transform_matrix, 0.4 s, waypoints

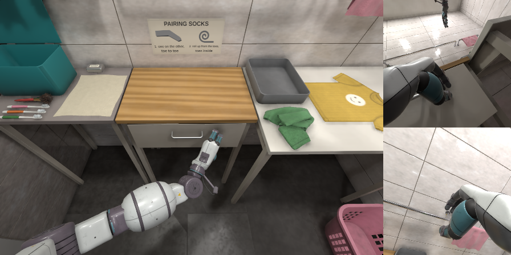R 837 -451 1426, 52 10 -85, 85 -16 50, 52, tips 22 22 153, 30 94 155, 6 94 154. L 659 -122 737, 83 -41 -37, -33 17 -93, 10, tips 21 -43 153, 30 -73 155, 6 -73 154. Base. Head 0 52. Camera 204 0 1404, 62 0 -79, 0 -100 0
right matrix: 0.088 0.849 0.522 0.837 0.981 -0.165 0.103 -0.451 0.173 0.503 -0.847 1.426; gripper: 0.052; thumb: 0.022 0.022 0.153; index: 0.030 0.094 0.155; middle: 0.006 0.094 0.154
left matrix: -0.439 -0.335 0.834 0.659 -0.899 0.167 -0.406 -0.122 -0.003 -0.928 -0.374 0.737; gripper: 0.010; thumb: 0.021 -0.043 0.153; index: 0.030 -0.073 0.155; middle: 0.006 -0.073 0.154
base: 0.000 0.000 0.000
head: 0.001 0.906

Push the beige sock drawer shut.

right gripper: 0.053; thumb: 0.022 0.021 0.153
left matrix: -0.439 -0.337 0.833 0.667 -0.898 0.167 -0.406 -0.122 -0.002 -0.926 -0.376 0.734; gripper: 0.011; thumb: 0.021 -0.042 0.153; index: 0.030 -0.073 0.154; middle: 0.005 -0.074 0.154
